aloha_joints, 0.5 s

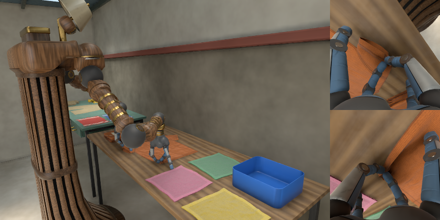R joints 93 59 -117 126 50 -89 46, 430 -369 17, 0 0 -100, 100 -9 0, 0, tips 0 -13 175, 127 0 172, 0 5 170, -127 0 172. L joints 28 63 -115 127 54 -88 100, 368 -13 47, 0 0 -100, -100 9 0, 0, tips 0 11 176, 115 0 177, 0 -7 173, -116 0 177. Torso joints 381. Base. Camera -379 -1419 649, 62 75 -22, 77 -64 -4
[0.495, 1.107, -2.001, 2.223, 0.947, -1.544, 1.748, 0.00, 0.000, 0.011, 0.176, 0.115, 0.000, 0.177, 0.000, -0.007, 0.173, -0.116, 0.000, 0.177, 1.627, 1.023, -2.044, 2.198, 0.866, -1.561, 0.805, 0.00, 0.000, -0.013, 0.175, 0.127, 0.000, 0.172, 0.000, 0.005, 0.170, -0.127, 0.000, 0.172, 0.381, 0.000, 0.000, 0.000]

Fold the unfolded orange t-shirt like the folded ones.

[0.495, 1.107, -2.001, 2.223, 0.947, -1.544, 1.748, 0.00, 0.000, -0.003, 0.167, 0.116, 0.000, 0.177, 0.000, 0.010, 0.161, -0.116, 0.000, 0.177, 1.618, 1.021, -2.034, 2.187, 0.870, -1.561, 0.801, 0.00, 0.000, 0.004, 0.168, 0.117, 0.000, 0.176, 0.000, -0.011, 0.163, -0.124, 0.000, 0.173, 0.381, 0.000, 0.000, 0.000]
